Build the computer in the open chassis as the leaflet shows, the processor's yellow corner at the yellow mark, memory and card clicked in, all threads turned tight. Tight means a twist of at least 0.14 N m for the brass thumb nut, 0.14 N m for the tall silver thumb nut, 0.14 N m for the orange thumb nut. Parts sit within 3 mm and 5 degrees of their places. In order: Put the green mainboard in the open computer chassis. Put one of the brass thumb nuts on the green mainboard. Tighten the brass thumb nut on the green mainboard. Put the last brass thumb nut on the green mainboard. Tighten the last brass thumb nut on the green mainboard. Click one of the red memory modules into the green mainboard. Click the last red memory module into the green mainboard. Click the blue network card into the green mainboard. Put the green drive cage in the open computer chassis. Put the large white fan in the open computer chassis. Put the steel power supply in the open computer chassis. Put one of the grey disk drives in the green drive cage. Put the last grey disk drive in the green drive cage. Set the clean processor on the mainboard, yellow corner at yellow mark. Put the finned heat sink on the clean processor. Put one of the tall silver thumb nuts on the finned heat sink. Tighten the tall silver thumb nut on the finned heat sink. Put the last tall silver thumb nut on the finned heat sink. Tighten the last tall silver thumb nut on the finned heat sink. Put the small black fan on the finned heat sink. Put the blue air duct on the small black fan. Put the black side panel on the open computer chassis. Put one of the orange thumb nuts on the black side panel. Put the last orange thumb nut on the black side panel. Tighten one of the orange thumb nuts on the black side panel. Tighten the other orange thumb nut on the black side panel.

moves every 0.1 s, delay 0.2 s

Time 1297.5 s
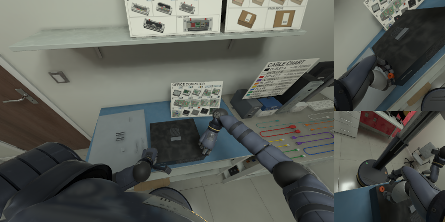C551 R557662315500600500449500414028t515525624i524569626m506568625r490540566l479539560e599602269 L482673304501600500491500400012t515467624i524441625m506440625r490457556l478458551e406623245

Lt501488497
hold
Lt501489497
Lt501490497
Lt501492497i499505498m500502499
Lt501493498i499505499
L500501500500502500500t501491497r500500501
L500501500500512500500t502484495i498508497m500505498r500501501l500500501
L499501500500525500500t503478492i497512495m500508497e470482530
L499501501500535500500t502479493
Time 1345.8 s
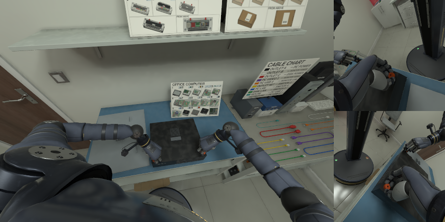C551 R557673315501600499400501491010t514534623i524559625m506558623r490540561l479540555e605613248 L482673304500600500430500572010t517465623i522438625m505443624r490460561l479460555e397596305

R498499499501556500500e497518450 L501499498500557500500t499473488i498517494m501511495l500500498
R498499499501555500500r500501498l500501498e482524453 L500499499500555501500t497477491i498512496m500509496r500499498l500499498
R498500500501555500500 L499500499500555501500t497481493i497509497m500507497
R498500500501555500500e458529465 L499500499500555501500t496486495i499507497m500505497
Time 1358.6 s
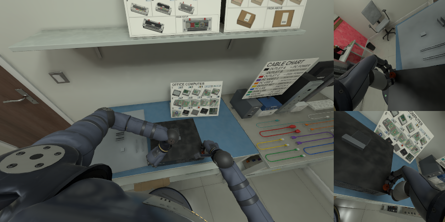C551 R557673315500600500508500600003t505539622i524559625m506554623r490541557l478541551e586631217 L482673304500600499583500556010t515467624i524437626m506446624r490459565l479461559e432600325

R495499502500467500500t509490502i500507501m500511502l500499504
R496500502499452500500t509491502i500506501m500510502l500499503 Lt501493498i499506498m501500500r500500497
R500501501499448500500t506495501m500504501r500500502l500500502 Lt501495499i499504499m501498501r500500497l501499498
R501500501500448500500t502498500r500500502 Lt501497499
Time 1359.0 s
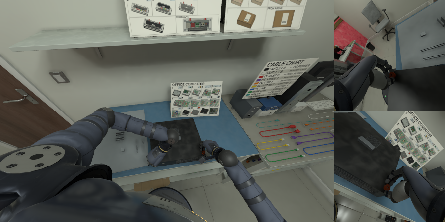C551 R556673316500600500467500594022t514528624i524566625m506565625r490540562l478539556e600624222 L482673304501600500583500556009t515465624i524438626m506446624r490459562l479461556e432600325

R500500501500449500500t499500500r500500502l500500502e521475534 Lt501498499i500503499m500497501r500499498l500499499
R500499501500449501500r500500502 Lt501499499r499500500
R499499501499448501500t499501500r500500502l500500502 Li500503499r500500502l500500502
R499499502500457501500r500500502 Lt501497499
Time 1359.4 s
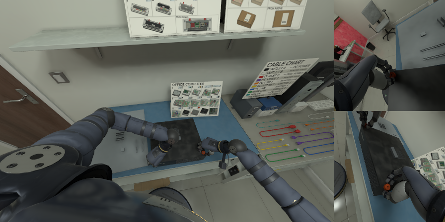C551 R557673315501600500411501546026t516526625i524567626m506567626r490540564l478539558e610613236 L482673304500600499583500556010t515466624i524437626m505446624r490459560l479460554e432600325

R498499502500477501500 Lt501493499i499505499m501499501r500500501
Lt502488497i499507498m501501500r500499498l500500498
Lt502487496i498508497m500501499
Lt501491497i499506498m500500499r500500497
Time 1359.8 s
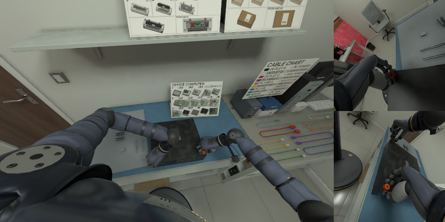C551 R557673315500600500400500508025t515527624i524567626m506567626r490540566l478539560e609611245 L482673303500600499583500556009t515466624i524438626m506447624r490459561l479460556e432600325

Rt500505500i500494500m500494500 Lt501495499i499504499m500498501r500499497l500499498
R499500502500499500500 Lt501496499m501498501r499499498
R499500501t500505500i500494500m500494500
Rt500501499i500498499m500499499 Lr500500501l501500501
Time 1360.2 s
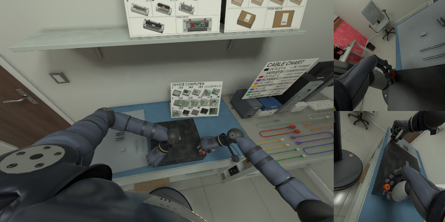C551 R557673316500600500400500508017t515530625i524563626m506562626r490540566l478539560e608611245 L482673303500600499583500556009t515466624i524437626m505446624r490458557l478459552e432600325

R498500501499510500500t500509497i499495498m500496498r500500499l501500498 Lt501497499i500504499m501497501r500501502
R499500501499531499500t501514496i499494498m500494497r500500497 Lt501498499i500503499r500501503l501501502
R499500500500546499500t501511497i499496499m500496498l501500497 Lr500501503l500501502
R498499500501550500500t502511497i499495499m500497499r500500497e496517459 Ll500501502
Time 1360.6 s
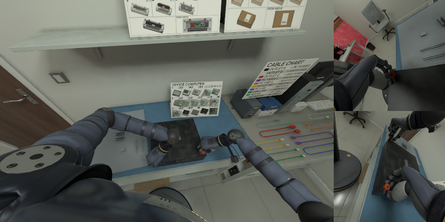C551 R557673315501600499404501528012t514532624i524560625m506558624r490540565l479539558e610612241 L482673303500600499583500556010t515466624i524437626m506446624r490458559l479459554e432600325

R498499501501550501500t505514496i498493498m500494498r500500497l501500497e481527459 Lt501494499i499505499m500498501
R498500501500551500500t507516495i498491497m500492497 Lt501491498i499506498m500499500r500500498l500499499
R497500501500553500500t509518494r500500497l500500498 Lt502490497i499507498m500500499l501499498
R497499501500553499500t512518494i498491497m499494497l500500498 Lt502492498m501500500r500499497l501499498
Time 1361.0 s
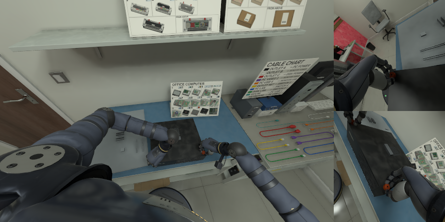C551 R557673315500600499448500586009t509535623i524559625m506557624r490540561l479539555e604621224 L482673303500600499583500556009t515465624i524437626m506446624r490459561l478460555e432600325

R498499501500545499500t515516495i498493497r500501497l500500498 Lt502494499i499506499m501499501l500499498
R496499500500526500500t509514496i498492497m500496498l500501498 Li499505499r500499498
Rt509510497i499493498m500499500r500501498 Lt501496499r500500499
Rt509508498i499494498m500500501l500501499 Lt501496499i499504499m500498501r500500501l501501501
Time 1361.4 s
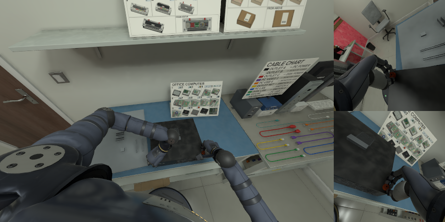C551 R557673315499600500507500600004t507537622i524559625m506553622r490541558l479540553e586631217 L482673304500600499583500556009t515466624i524437626m506446624r490458558l478459553e432600325

Rt510504500i499495499m500501501r500501499l500501499 Lt501497499m500497501r500501502l501501502
Rt506503500i499497499 Lt501498499i499503499r500501503l501501503
Rt501501500i500499500m500500499r500500501l500500501 Lr500501503
R495500501499491500500t500500499i500501500m500501500r500499501l500499501 Lt501499500r500501503l500501502
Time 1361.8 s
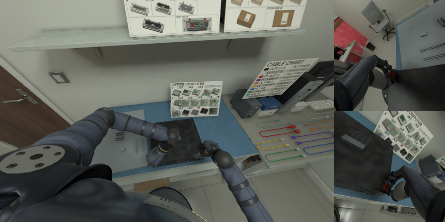C551 R557673315499600500508500600005t507536623i525559625m506554623r490542557l478541552e586631217 L482673304500600499583500556009t515466624i524437626m505446624r490459560l479460554e432600325

R495500501499471500500t500499500i500503500m500502500 Lm501496501l500501502
R495500501499454500500t501497500i500504500m500504500 Lr500500502
R496501501499448500500t503495501i500506500m500508501r500500501l501500501
R496500500500447501500t506494501i499504500m501512503r500500502l500500503e537469531 Ll500500501
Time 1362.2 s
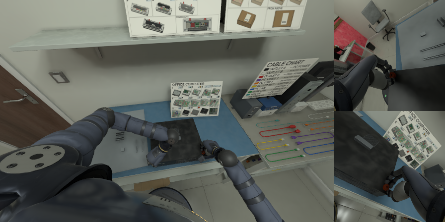C551 R557673316500600500471500596008t506534623i525562625m505554622r490541558l478540553e598625221 L482673304500600500583500556010t515466625i524437626m506446624r490460563l479461557e432600325

R499500500500448500500t507495501m501512503r499501504l500500503e523475533 Lr500500501
R500500501500448500500t507497501m501506502r500500504
R500500502499447500500m500501501r500500504l500500502 Lt500499499
R500499502499455501500r500500502
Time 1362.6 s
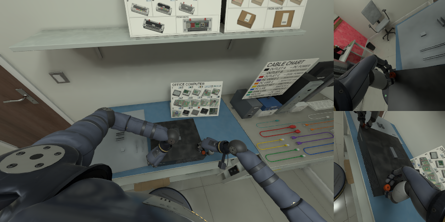C551 R557673315501600500412501547023t513528624i524566625m506568625r490541562l478540556e610614235 L482673304501600500583500556010t515466625i524437626m506446624r490459564l478461558e432600325

R499499501499475501500r500500502l500500502 Lr500500501l501500501
Rr500500502 Lt501496499m501498501l501500500
R499500500 Lt501492498i499506498m500500501r500500498l500499499
Rl501500501 Lt501488497i499508498m500501500l500500497
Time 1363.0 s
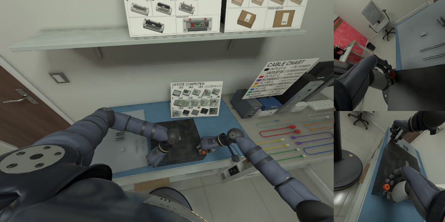C551 R557673315500600500400500507024t515527624i524566625m506566626r490541565l478540558e608611245 L482673303501600499583500556010t515467624i524437626m506446624r490459565l479461558e432600325

R499500502500500500500t500505500i500495500m500495500l501499502 Lt501489497i499507498r500500497
Rr500499501 Lt502491498i499506499m501500500r500500497l501499498
Ri500495500m500494500 Lt502494498i499505498m501499500l501499498
Rt500501499i500500499m500499499 Lt502496499i499504499m501498500r500500497l500499498
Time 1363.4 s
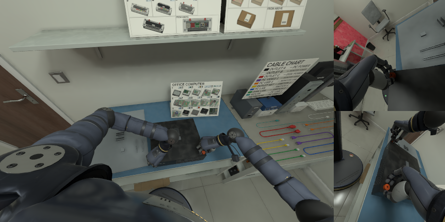C551 R557673316500600500400500507017t515530624i524562625m506563626r490541566l479539559e608611245 L482673303500600499583500556009t514465624i524438626m505447624r490459561l479461555e432600325

Rt501510497i499497499m500497498r500500498l500500499 Lt501497499m500498501r499499498
Rt502519493i498492497m500493496r500500497l501500497 Li500503499m500497501r499499500
Rt503524491i498489496m500490495r500500497 Lt501498500r500500502l500500502
Rm499492496r500500497l501501497 Lm501497501r500500503
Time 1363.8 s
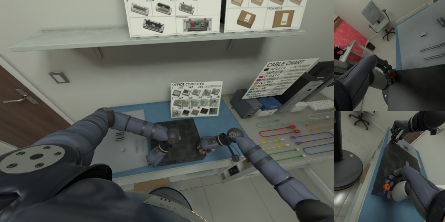C551 R557673316500600500400500507012t515532624i523561625m506559624r490540565l479539559e608611245 L482673304500600499583500556009t515466624i524437626m505446624r490459559l478459554e432600325

Ri499489496m499492497r500500497l501500497 Ll501501502
Rr500500497
R498499501500508500500r500500497l500500498 Lr500500501l501501501
R498500501500528499500r500500497l500500498 Ll500500501
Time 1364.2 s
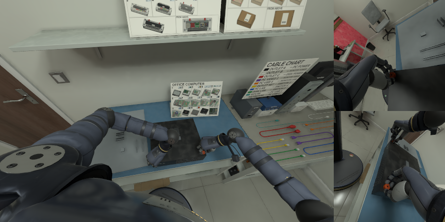C551 R557673316500600500400500507010t515533623i524560624m505557624r491540561l480539555e608611245 L482673304500600499583500556010t515466624i524437626m506446624r490459562l479460556e432600325

R498500500500545499500 Lt501499499r500500501
R498499500500551500500t503522492m500494497r500501498l500501498e500513460 Lr500500501l500500501
R498499501500551501500e482525459 Lt500499500i499503500
R498500502501551500500t510521493i497491497m500491496 Lt501496499i499503499
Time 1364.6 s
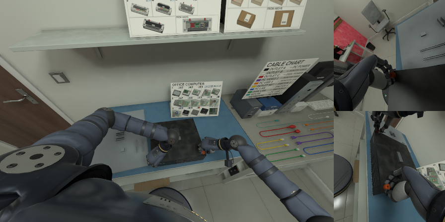C551 R557673315500600499420501559009t509535623i525559624m506559624r491540558l479540553e609615233 L482673304500600500583500556010t515467624i524437626m506446624r490459563l479460557e432600325

R497500502501552499500t512519493r499501499l500501499e457533468 Lt501492498i499506498m500499500r500500499l500500499
R497499502500553499500t514517494m500493497 Lt501493498i499505498r500500497l501500498
R498499501500547499500t516515495i498493497m500495497r499501499 Lt501495499i499505499
R497499500500528499500t511515496i498492498m500494498r500502499 Lt501494499r500500497l501499498
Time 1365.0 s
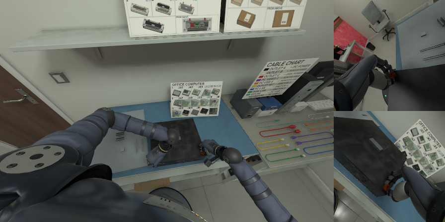C551 R557673316499600500483500599005t505538622i524558624m506556623r490541557l479541551e592628219 L482673304500600499583500556009t515466624i524437626m506446624r490459562l479461556e432600325

Rt510511497i499493498m500498500l500501500 Lr500499498l500499498
Rt510509498 Lt501495499r500499498
R496500501500500500500t510505499i499495498m500500501 Lt501496499i499504499m501498501
Rt510502501i499497499m500502501 Lt501498499r500500501
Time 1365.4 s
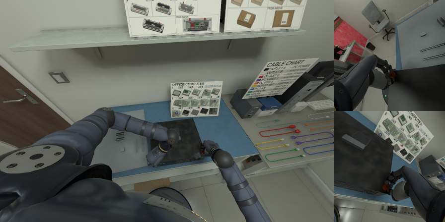C551 R557673315500600500508500600001t505540621i524558625m506554623r490543556l478542551e584632216 L482673304500600499583500556009t515465624i524437626m505446624r490458559l479460554e432600325

Rt510500501m500503501 Ll500500501
Rt510499501i499499500m500503501 Lt501499500i500502500
Rt509491502i500507501m501510502r500498502l501498502 Lt500499500i500501500m500499500r500500499l501500500
Rt507479503i502518501m501521502r500498506l501497504 Lt500501500i500499500l500500499
Rt507474502i500521500m500526501l501498507 Lt500502500i500498500m500497500
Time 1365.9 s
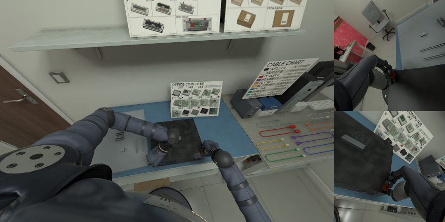C551 R557673316500600500508500600008t506536622i524560625m506558624r490542557l478542551e584632216 L482673304500600499583500556010t515466624i524437626m506446624r490459560l479460554e432600325

R497499501t504479501i499518500r500499504l500499506 Lt500503500i500496500m500495500
R499498501t503489499r500500502 L497498503t500505500i500495500m500490501r500500501l500500501
R500495500r500500502 L497494503t500513500i500488499m501480501r500500502l501501502
R503489499t500499500r500500502l500500501 L496488504500496500500t500520500i500482499m501472501r500500503l501501504
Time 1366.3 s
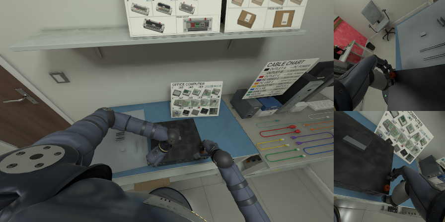C551 R557672315500600500508500600058t515510625i524583626m506584625r490540563l479539559e584632216 L482673304500600500583500556017t515469624i524433626m505443623r490459559l478460554e432600325

R507483497500501500500r500500502 L496484504500492500500t500518500m501475500r499500503l500501504
R516478492500502500500r500500502 L495481507500485500500i500492500m500488501r499500503l500500504
R525477487500503500500 L492481509500477500500r500500502l500500502
R534477483500504500500 L488483513500469500500m500502501r500500502
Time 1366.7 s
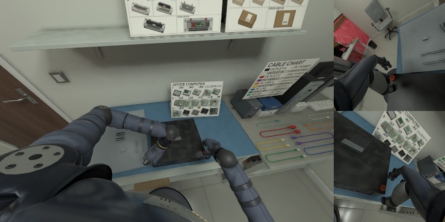C551 R561665313500600500509500600060t515509625i524584626m506584625r490540565l478539559e587631215 L481666306500600500576500565060t514489625i524416625m506414625r490459563l478461558e428597325

R539478480499505500500 L485486516500464500500
R541478479499505500500 L484487517500462500500r500501501
R542479479500504500500 L484488518500462500500r500501501
R543480479500505500500 L484488518500462499500
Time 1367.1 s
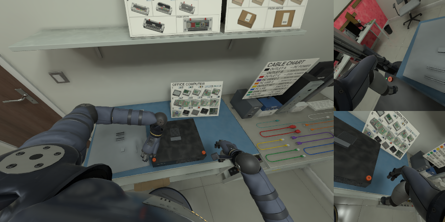C551 R577656305500600500516500599060t515509625i524584626m506584625r490540566l478539559e597625207 L475659312500600500534500594061t514491624i524415626m506416626r490459565l478461559e413591322

R542481479499505500500 L485488517500462499500e464479484
R536482482500504500500 L485487517500462500500
R529485486500503500500 L484487518500462500500
R520490490 L484488517500462500500
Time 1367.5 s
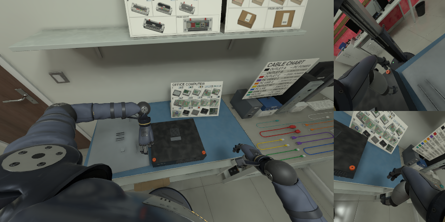C551 R594647297499600500522500597060t515509625i524584626m506584625r490540566l478539559e607615196 L468654320500600500477500597061t514491624i524415626m506416626r490460566l478461559e398583315

R512494494500502499500 L484488518500462500500
R505498497 L484488518500462499500
L485488517501463499500
L487489515501467500500
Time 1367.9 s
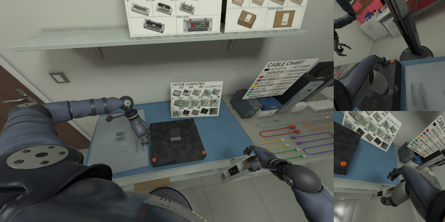C551 R600644294500600500525500597060t515509625i524584626m506584625r490540566l478539559e610611192 L461649328500600500427500568061t514491624i524415626m506416626r490460566l478461559e385574306

L490491512500473500500
L493494508500482500500
L496496505500489500500
L498499503500495500500
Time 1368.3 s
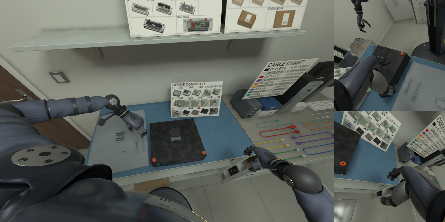C551 R600644294500600500525500597060t515509625i524584626m506584625r490540566l478539559e610611193 L456645333500600500406500534061t514491624i524415626m506416626r490460566l478461559e379566299

L499500501
hold
hold
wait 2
R501500499 L501500499
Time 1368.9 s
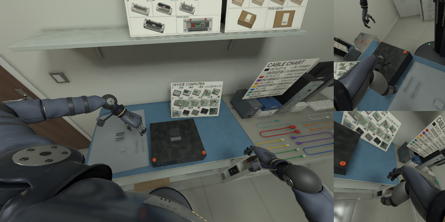C551 R600644294500600500525500597060t515509625i524584626m506584625r490540566l478539559e610611193 L456645334500600500404500529061t514491624i524415626m506416626r490460566l478461559e379565298

R502500498
hold
hold
hold
hold
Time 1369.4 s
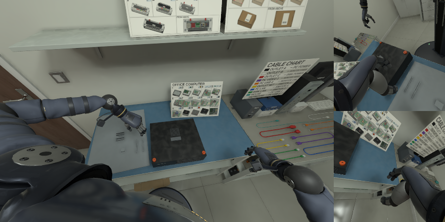C551 R601644294500600500525500597060t515509625i524584626m506584625r490540566l478539559e611611192 L456645334500600500404500530061t514491624i524415626m506416626r490460566l478461559e379565298

hold
hold
hold
hold
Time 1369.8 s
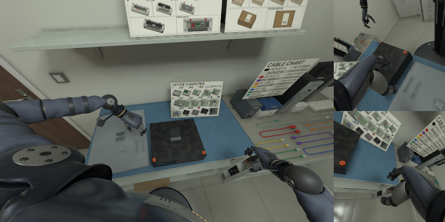C551 R601644293500600500525500597060t515509625i524584626m506584625r490540566l478539559e611611192 L456645334500600500404500530061t514491624i524415626m506416626r490460566l478461559e379565298

hold
hold
hold
hold
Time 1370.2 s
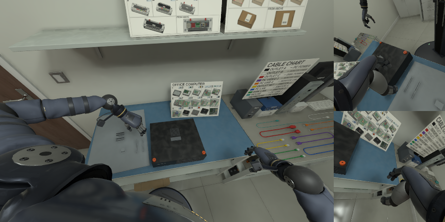C551 R601644293500600500525500597060t515509625i524584626m506584625r490540566l478539559e611611192 L456645334500600500404500530061t514491624i524415626m506416626r490460566l478461559e379565298

done
